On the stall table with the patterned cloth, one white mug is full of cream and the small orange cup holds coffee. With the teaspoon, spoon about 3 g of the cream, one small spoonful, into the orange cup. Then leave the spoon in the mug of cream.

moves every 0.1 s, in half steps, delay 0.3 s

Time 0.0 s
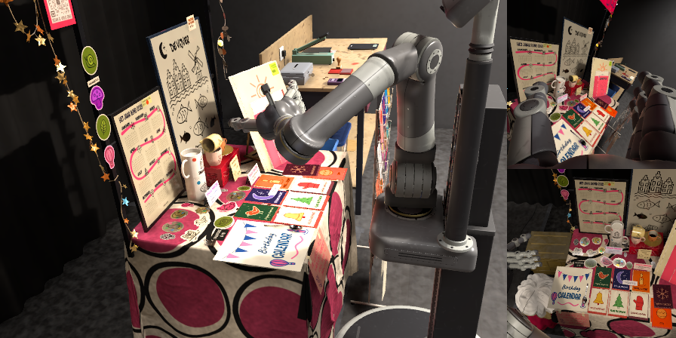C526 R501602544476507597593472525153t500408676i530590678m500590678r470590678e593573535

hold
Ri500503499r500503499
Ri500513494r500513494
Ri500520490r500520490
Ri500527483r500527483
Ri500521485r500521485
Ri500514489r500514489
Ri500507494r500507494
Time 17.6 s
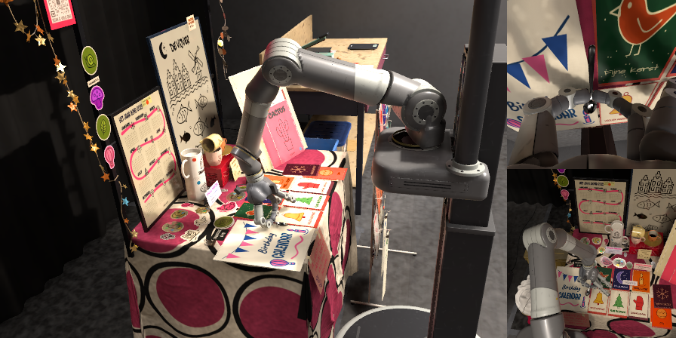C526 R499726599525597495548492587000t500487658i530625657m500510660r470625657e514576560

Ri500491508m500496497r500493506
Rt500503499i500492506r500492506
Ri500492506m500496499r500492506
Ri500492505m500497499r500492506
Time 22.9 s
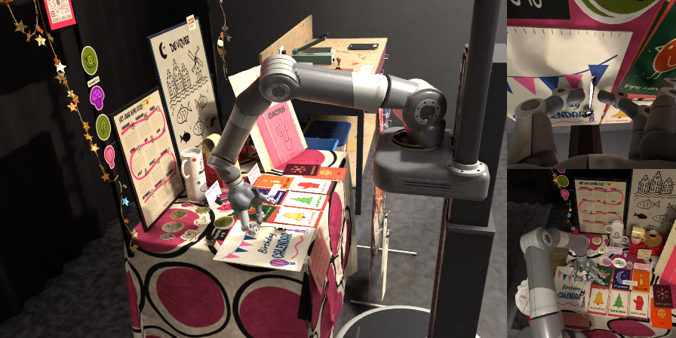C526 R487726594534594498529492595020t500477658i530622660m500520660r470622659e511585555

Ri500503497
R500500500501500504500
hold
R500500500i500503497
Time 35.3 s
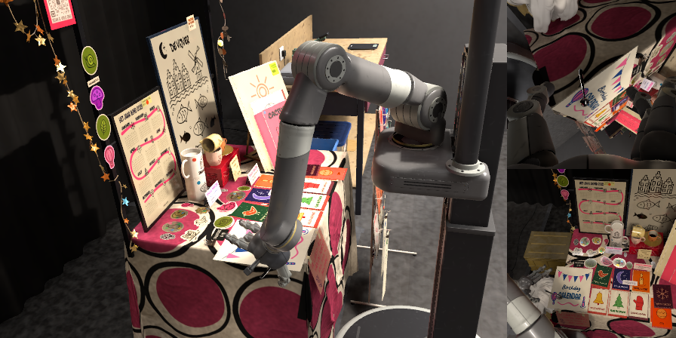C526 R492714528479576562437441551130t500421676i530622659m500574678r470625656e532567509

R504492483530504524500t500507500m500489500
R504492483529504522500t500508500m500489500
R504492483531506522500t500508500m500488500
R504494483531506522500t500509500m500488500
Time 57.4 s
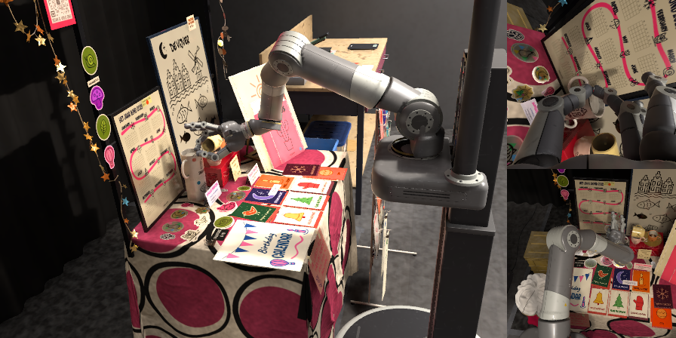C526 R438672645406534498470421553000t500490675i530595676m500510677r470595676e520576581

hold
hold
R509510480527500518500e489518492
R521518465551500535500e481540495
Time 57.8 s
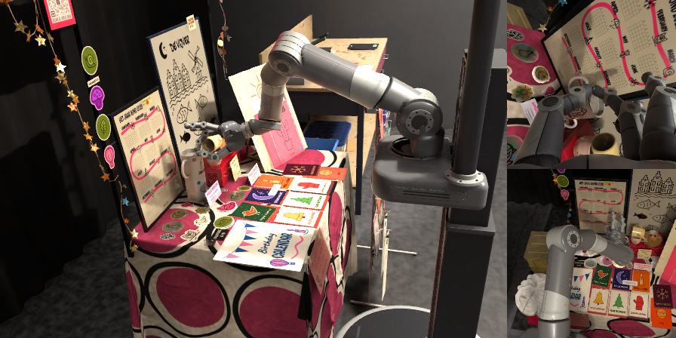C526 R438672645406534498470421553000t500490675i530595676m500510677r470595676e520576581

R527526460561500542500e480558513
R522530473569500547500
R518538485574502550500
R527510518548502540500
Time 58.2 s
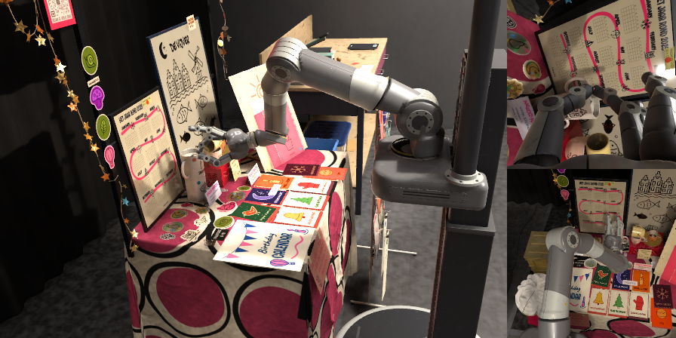C526 R441674640402518504485406532000t500490675i530595676m500510677r470595676e518580580

R546460564505502521500e528502571
R560452623499500506500e537492574
R564490677521498495500e537540588
R558524696533498491500e537582592
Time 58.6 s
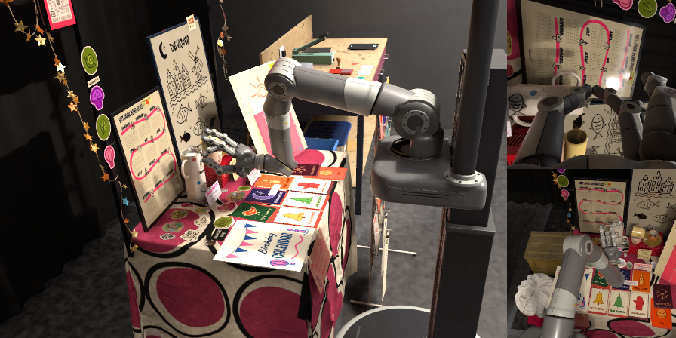C526 R446676641401486507514401492000t500490675i530595676m500510677r470595676e517597593

R554532664519500489500
R549532614492500489500
R528538557462498489500
R509536519437498485500e510500513
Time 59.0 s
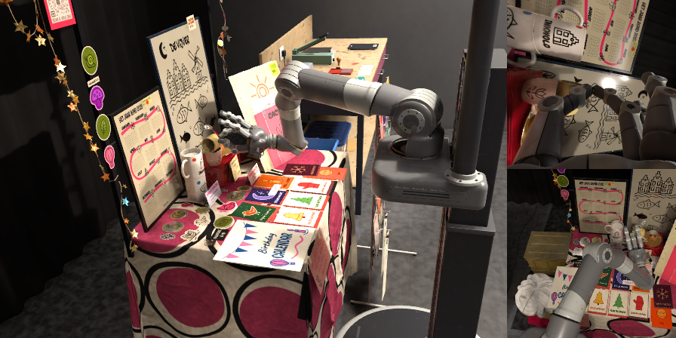C526 R459675678401488504511403480000t500490675i530595676m500510677r470595676e525604610

R498500512420498479500e501462496
R495462519415498472500e501438490
R490448528424498464500e497436480
R484450527438500462500
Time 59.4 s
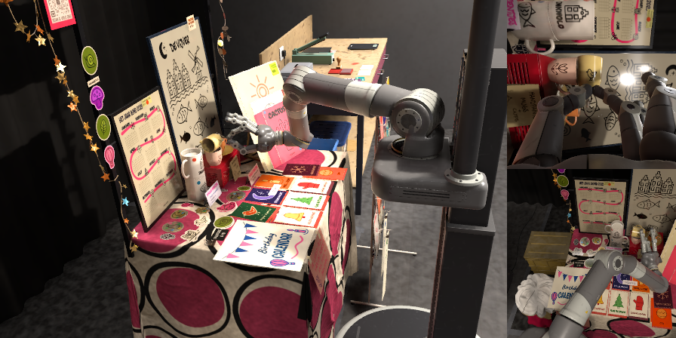C526 R464682689400500503501401514000t500490675i530595676m500510677r470595676e531611620

R482464519459502469500
R490482514479502481500
R495496507491500491500
hold
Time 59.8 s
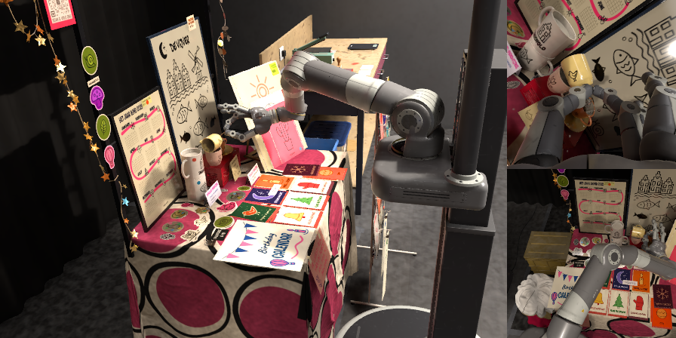C526 R461673695403525496479425562000t500490675i530595676m500510677r470595676e531598618

hold
hold
hold
hold
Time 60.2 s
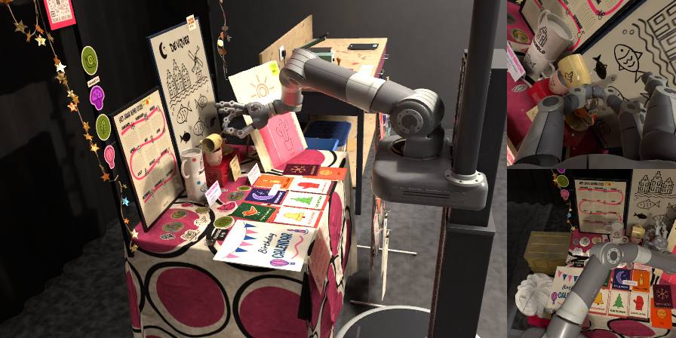C526 R460672696405530495474431567000t500490675i530595676m500510677r470595676e531597617

hold
R504490497508500503500
R505480495515498506500
R507470489522494511500
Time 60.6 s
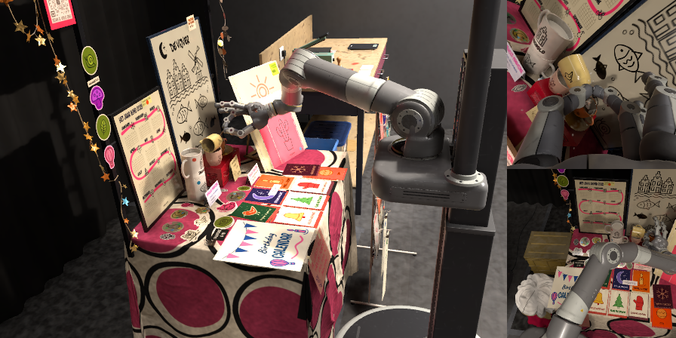C526 R460672696405530495474430567000t500490675i530595676m500510677r470595676e531596617

R508464485526494512500
R505460475526496510500
R495458462523496509500
R482458444517500504500e475458441
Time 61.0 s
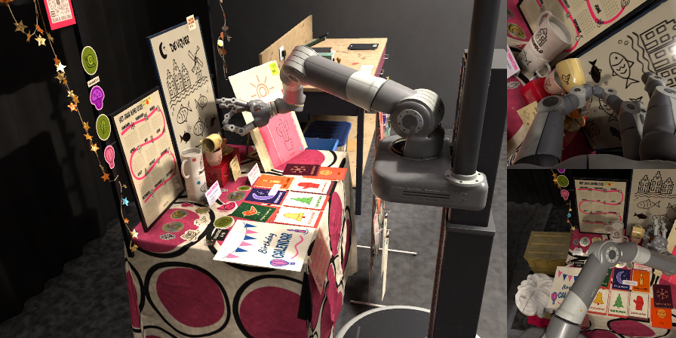C526 R462667694403525496477421556000t500490675i530595676m500510677r470595676e531594616

R471458427510504497500e466450414
R464460414507504495500e471448407
R463468412506504497500e477454408
R464486414e480466416
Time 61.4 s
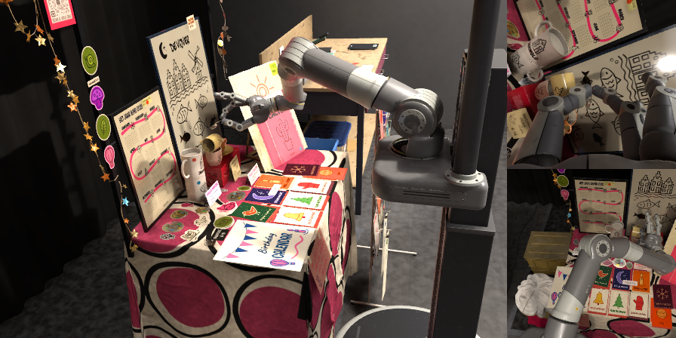C526 R460657685402522499480412543000t500490675i530595676m500510677r470595676e528586608

R459502413502500498500e483478426
R457512411e484486430
R457514411500500500500e486490431
R459516413e489494435
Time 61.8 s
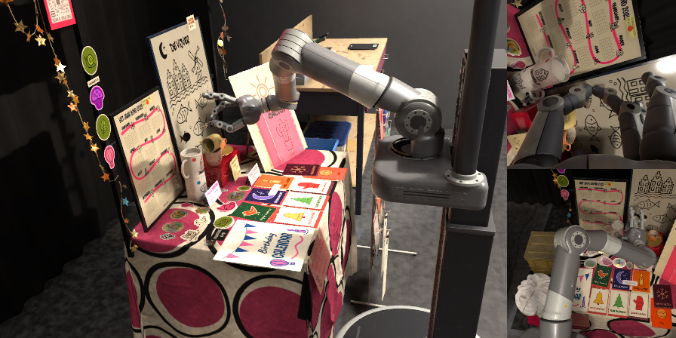C526 R452652665403524503479411541000t500490675i530595676m500510677r470595676e523576588

R463520422498500498500e490500443
R475532453493500497500e490512471
R488546486489500493500e488524500
R493552505487500492500
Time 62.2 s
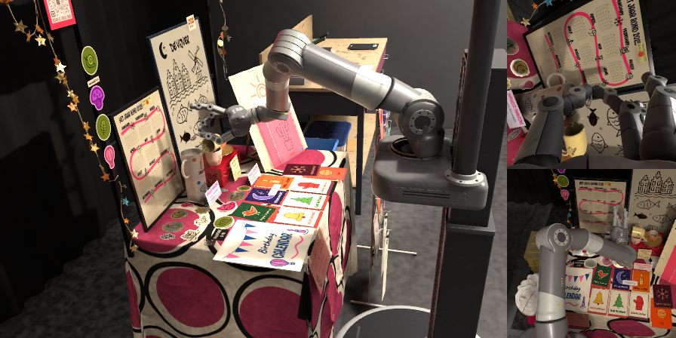C526 R442656646403525503479411541000t500490675i530595676m500510677r470595676e520573572

R492548511487498492500
R492544513489498492500
R492536513489500493500
R497520508493502495500
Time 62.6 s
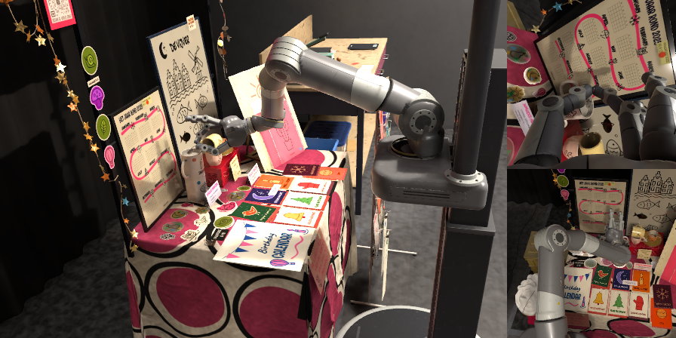C526 R439666643404530501474416548000t500490675i530595676m500510677r470595676e517577570

hold
hold
hold
hold
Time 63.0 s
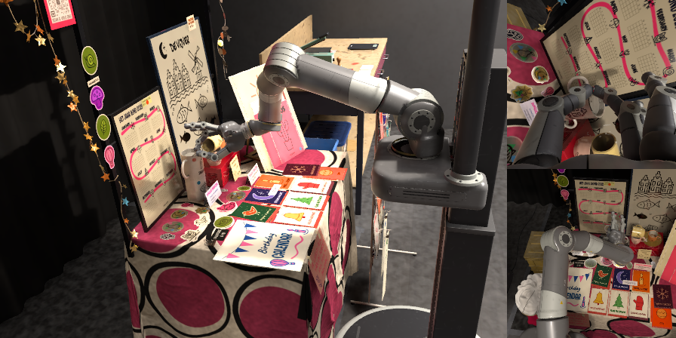C526 R438672645406534498471421553000t500490675i530595676m500510677r470595676e516582574

R500500500
hold
hold
R502502498505500503500
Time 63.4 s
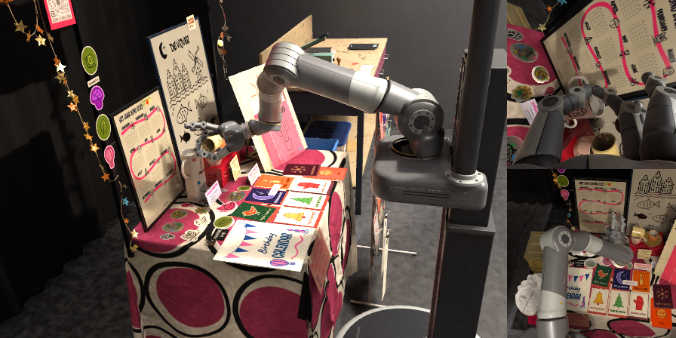C526 R438672645406534499471421553000t500490675i530595676m500510677r470595676e516582574

R511510480527498518500e490520489
R521518465551498533500e482542488
R525524460563500542500e483554510
R522532473569502547500e483580539
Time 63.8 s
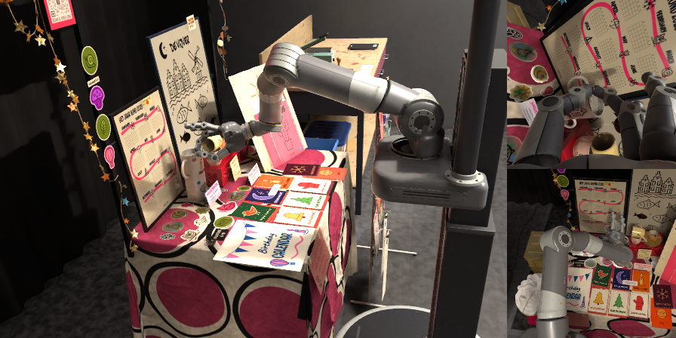C526 R438672645406533499472420552000t500490675i530595676m500510677r470595676e516582574

R518538487574502550500
R511526494554500537500
R506502499523500517500
R520468527495500507500
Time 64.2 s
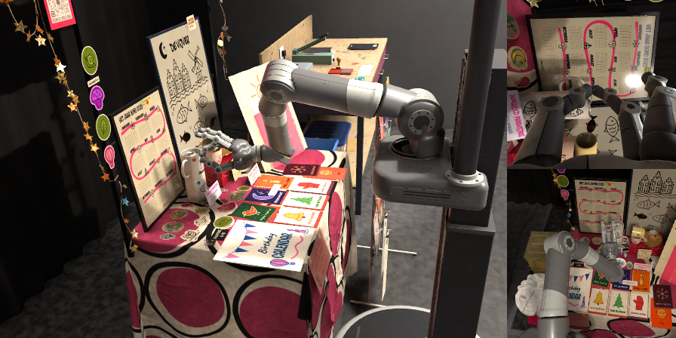C526 R443677637400498507502400504000t500490675i530595676m500510677r470595676e512594575

R542446569479498505500e526462553
R557462631494498501500e531494578
R562500683525500494500e534552600
R560526691533500489500e539582604
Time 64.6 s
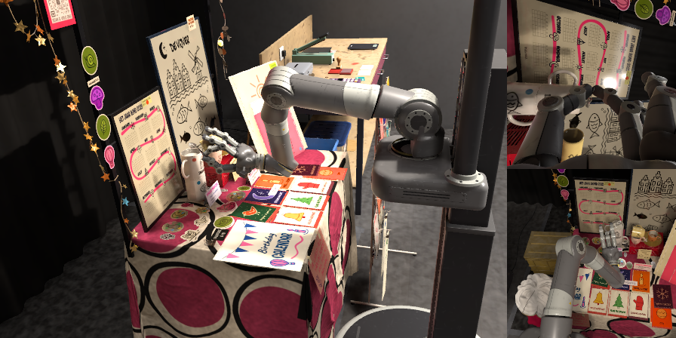C526 R447675641401484507515401492000t500490675i530595676m500510677r470595676e513601586

R555532660514500488500e543574591
R546532609488500490500e538552565
R526540553460498490500e523530535
R507534517435496485500
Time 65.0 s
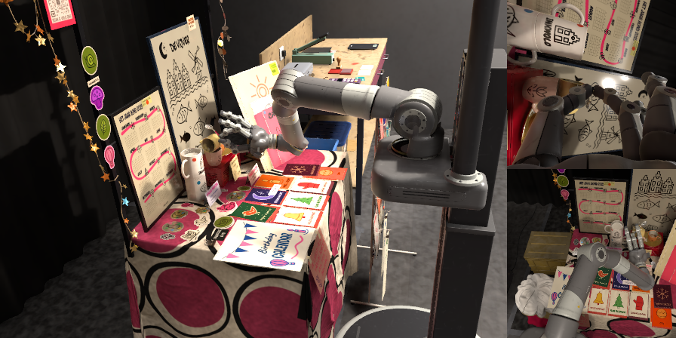C526 R459675678401489504510403480000t500490675i530595676m500510677r470595676e521609605

R498498512420496477500
R495460521415498470500
R490446528426500462500e498432484
R482450527442502462500e493452481
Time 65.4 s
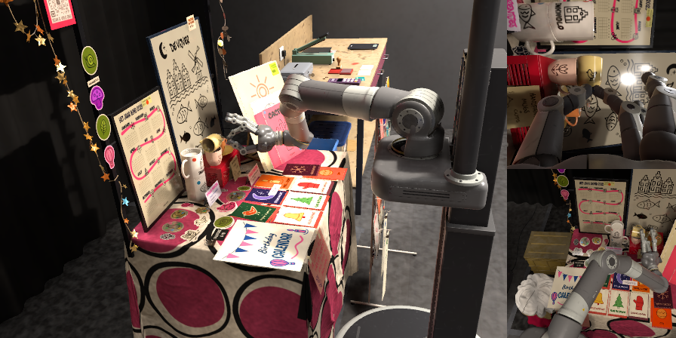C526 R464682689400500503501401516000t500490675i530595676m500510677r470595676e527616616

R482466519462502471500e497474490
R490484512479502483500
R497496507
R498498502500500498500
